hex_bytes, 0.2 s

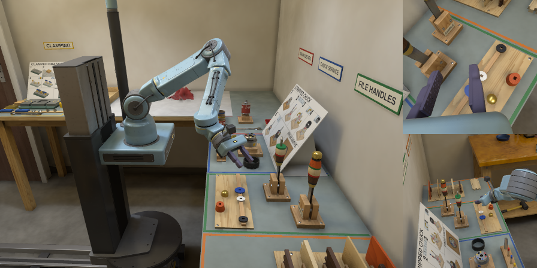R 116 453 774, 55 52 -66, -76 -1 -64, 42. Base. Camera 592, -1 41 91, 100 2 0

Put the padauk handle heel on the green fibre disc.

7369BB8449E67DE6B95E5800800800
